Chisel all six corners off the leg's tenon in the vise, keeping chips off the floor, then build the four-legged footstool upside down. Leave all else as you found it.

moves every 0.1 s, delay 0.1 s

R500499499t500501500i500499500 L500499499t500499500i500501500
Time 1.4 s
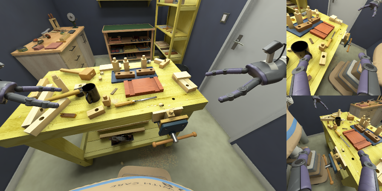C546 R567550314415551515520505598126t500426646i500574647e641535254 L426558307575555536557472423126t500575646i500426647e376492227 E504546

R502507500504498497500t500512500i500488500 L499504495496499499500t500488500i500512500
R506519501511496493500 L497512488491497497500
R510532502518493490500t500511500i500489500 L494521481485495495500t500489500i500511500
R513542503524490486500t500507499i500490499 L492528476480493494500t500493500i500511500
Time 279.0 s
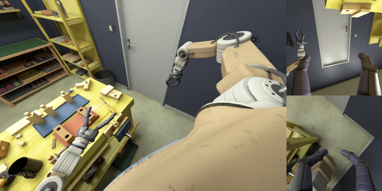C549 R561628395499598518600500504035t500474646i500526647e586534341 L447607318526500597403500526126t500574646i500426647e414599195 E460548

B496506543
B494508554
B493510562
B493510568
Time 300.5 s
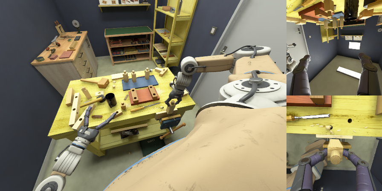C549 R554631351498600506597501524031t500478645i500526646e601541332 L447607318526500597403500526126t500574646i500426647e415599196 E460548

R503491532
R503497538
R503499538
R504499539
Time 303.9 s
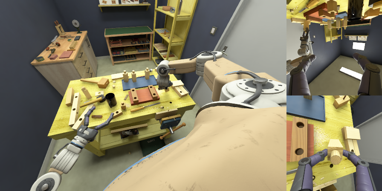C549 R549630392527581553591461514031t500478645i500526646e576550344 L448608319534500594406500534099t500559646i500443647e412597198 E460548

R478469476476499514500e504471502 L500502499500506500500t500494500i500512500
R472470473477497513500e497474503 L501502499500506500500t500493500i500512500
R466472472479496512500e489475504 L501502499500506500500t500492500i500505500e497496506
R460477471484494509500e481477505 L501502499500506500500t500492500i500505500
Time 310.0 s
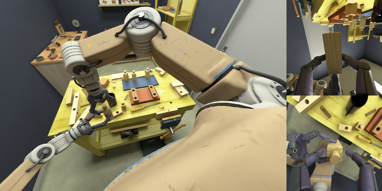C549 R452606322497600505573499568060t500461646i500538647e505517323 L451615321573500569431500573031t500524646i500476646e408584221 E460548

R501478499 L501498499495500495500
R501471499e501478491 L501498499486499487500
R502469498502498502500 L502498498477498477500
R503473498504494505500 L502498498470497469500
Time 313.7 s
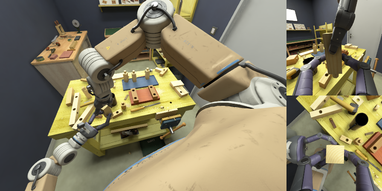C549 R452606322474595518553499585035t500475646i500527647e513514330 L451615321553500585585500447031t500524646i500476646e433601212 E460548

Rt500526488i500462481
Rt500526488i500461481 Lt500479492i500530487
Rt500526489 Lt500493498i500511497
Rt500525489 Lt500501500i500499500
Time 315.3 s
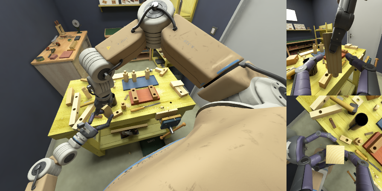C549 R452606323474595518553499585031t500477645i500525646e513514330 L451615321553499585585500447060t500539646i500462646e433601212 E460548

R526498533500503500500 L501499499
R535498538500506500500
R540499537500510501500e538498518
R543499535500514501500
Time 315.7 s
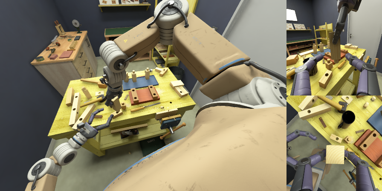C549 R464606337475595519558499581031t500477645i500525646e525513337 L451615321553500585585500447060t500539646i500462646e433601212 E460548

R544498533500516501500
R544498531500517500500
R544498533501517500500
R543498532501517500500
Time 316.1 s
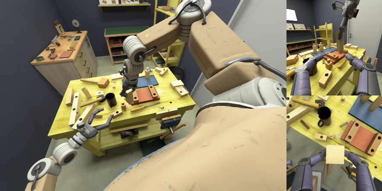C549 R482606352478594525576500566031t500477645i500525646e542513343 L451615321553500585585500447060t500538646i500462646e433601212 E460548

R544499532500517500500
R543499532500516501500e538511504
R544500532501515501500
R544502532501515500500
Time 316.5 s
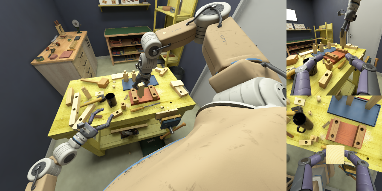C549 R501606367484594529589501545031t500477645i500525646e559516345 L451615321553500585585500447060t500538646i500462646e433601212 E460548

R542505532501513500500e529517499
R541509533500510500500
R539513532500507500500
R535516529501506500500
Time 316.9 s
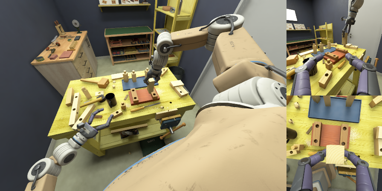C549 R519610382489594531596502529031t500477645i500525646e573523345 L450615321553500585585500447060t500538646i500462646e432601212 E460548

R523519519
R513520509501502500500e503517501
R505516502
R501511499
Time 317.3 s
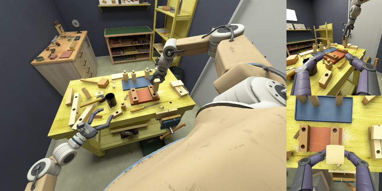C549 R528619389490594532597502525031t500477645i500525646e578529344 L450615320553500585585500447060t500538646i500462646e432601212 E460548

R499505498
R499500498
hold
hold
hold
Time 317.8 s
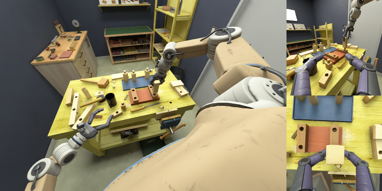C549 R528621390490594533597502525031t500477645i500525646e578531344 L450615321553500585585500447060t500538646i500462646e432601212 E460548

hold
R499497498 L499498498
hold
R499497498
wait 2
R499500498500499499500
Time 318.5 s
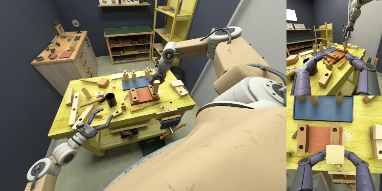C549 R528621389490594532597502525031t500477645i500525646e578531344 L450615320553500585585500447060t500538646i500462646e432601212 E460548

R498503498
R498504498501500499500
R499504498
R500504498
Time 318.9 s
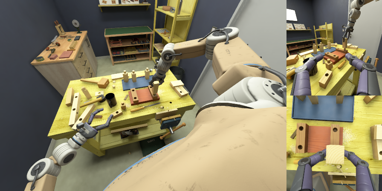C549 R527623389491594533597500525031t500477645i500525646e577531345 L450615320553500585585500447060t500538646i500462646e432601212 E460548

R500504498
R500504498
R500504498
hold
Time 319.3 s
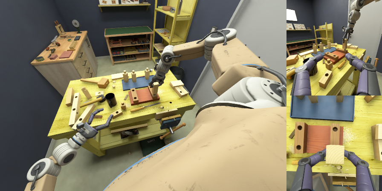C549 R527625390491594533597500525031t500477645i500525646e576533345 L450615320553500585585500447060t500538646i500462646e432601212 E460548

hold
hold
R500502498
R500504498
R500507498
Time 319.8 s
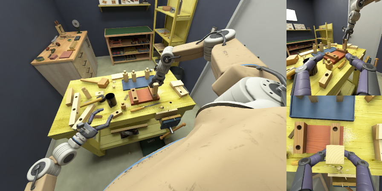C549 R527626390491594533597500525031t500477645i500525646e576533345 L450615321553500585585500447060t500538646i500462646e432601212 E460548

R500509498
R501511498
R501511498
R501509498
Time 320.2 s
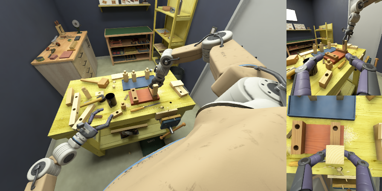C549 R527630390491594533597500525031t500477645i500525646e575535346 L450615321553500585585500447060t500538646i500462646e432601213 E460548

R501508497
R500506497
R500508498
R500509498
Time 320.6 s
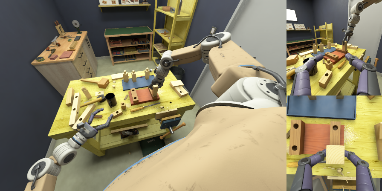C549 R527631390491594534597500525031t500478645i500525646e574536346 L450615321553500585585500447060t500538646i500462646e432601213 E460548

R501511498
hold
hold
R501502498
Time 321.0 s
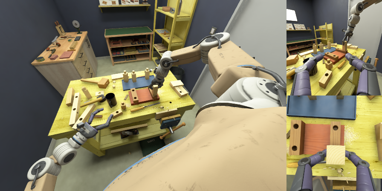C548 R527632391491593534597500525031t500479644i500526645e574536347 L450615321553499585585500447060t500538646i500462646e432601214 E460548

R502495498
R501495498
hold
Rt500525489i500461482 L501497496500500500500
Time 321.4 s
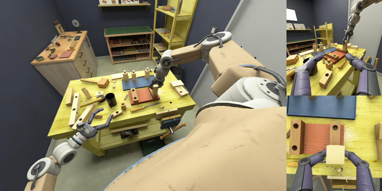C549 R527631389491594533597500525031t500478645i500526645e575535345 L450615321553500585585500447060t500538646i500462646e432601212 E460548

hold
R500496497
L500499498
hold
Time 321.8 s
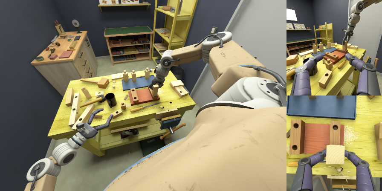C549 R527631389491594533597500525031t500478645i500526646e575535345 L450615320553500585585500447060t500538646i500462646e432601212 E460548

Rt500519493i500470489 L500498498501500501500
Rt500507498i500489497 L500498498506500509500
R500497498t500499500i500501500 L500499498511500518500
Rt500497500i500503500 L499499498516500526500
R500496499t500495500i500505500 L500498498521500532500
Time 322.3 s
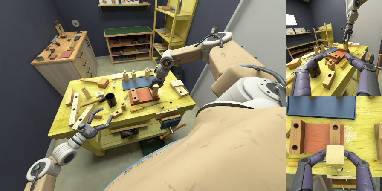C549 R527631389491594533597500525034t500477645i500527646e575535345 L450615320553500585584515448060t500538646i500462646e431601211 E460548

R500484499t500490500i500507500 L500498498523500535500
R501471499 L500498498523500536500
R504460502501501500500i500503500 L500498498522500536500
R509456509504502500500t500498501 L501498498522500535500
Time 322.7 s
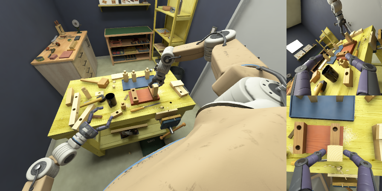C549 R527624390491594533597500525049t500468645i500533646e577533345 L450615320553500585562568461060t500538646i500462646e428601209 E460548

R520466521509504500500 L500499498523500535500
R530483533514507501500e518499493 L500499498522500535500
R536491539516508501500 L500499499522499536500
R535492539517508501500 L500498499522499535500
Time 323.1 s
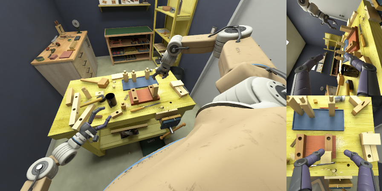C549 R535611399492589545598499519052t500466646i500534646e584529342 L450615321553500585517598489060t500538646i500462646e423600208 E460548

R535493539517508501500 L500498498522500535500
R535493539517508501500 L500499497522500535500
R535493539518508501500 L500499498522500535500
R536492540518508501500 L499499498522500534500
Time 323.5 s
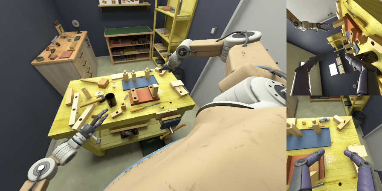C549 R550609417497576565600498507052t500466646i500534646e591533338 L450615320553500585466592521060t500538646i500462646e419598206 E460548

R537492540518508501500 L500498498518500528500
R534493538517507501500 L500498498513500520500
R527494531514506501500 L500499498507500511500
R520494523511505501500
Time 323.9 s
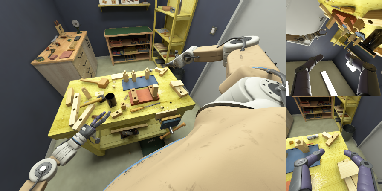C549 R565606435505559581600499495052t500466646i500534646e592536338 L450615320553500585433562542060t500538646i500462646e416597206 E460548

R510496510507502500500
R502497502
hold
hold
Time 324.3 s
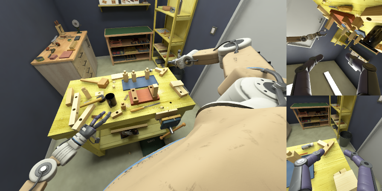C549 R571605442508550586600500491052t500466646i500534646e591538339 L450615320553500585431558543060t500538646i500462646e415597206 E460548

R500498498
hold
hold
R500499498
hold
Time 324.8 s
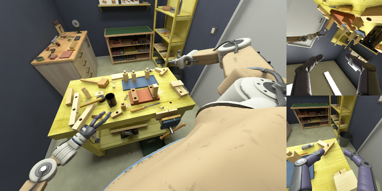C549 R571605442508550586600500491052t500466646i500534646e591539339 L450615320553500585431559543060t500538646i500462646e416597206 E460548

R500498498
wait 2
B501502506
B503506520
B506510535
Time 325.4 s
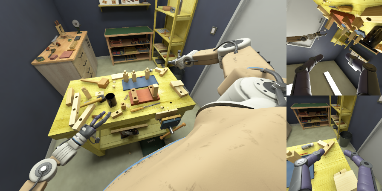C549 R571605442508550586600500491052t500466646i500534646e590539339 L450615320553500585431559543060t500538646i500462646e415597206 E460548

B507512543
B506511540
B504507524
B505503514
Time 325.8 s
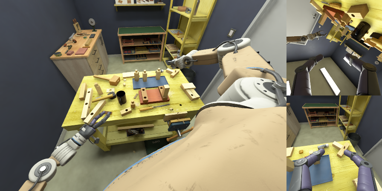C549 R570605442508550586600500491052t500466646i500534646e591539339 L450616320553500585431559543060t500538646i500462646e416597205 E460548

L505497499 B511500518
B517499528
B518499529
B511499517
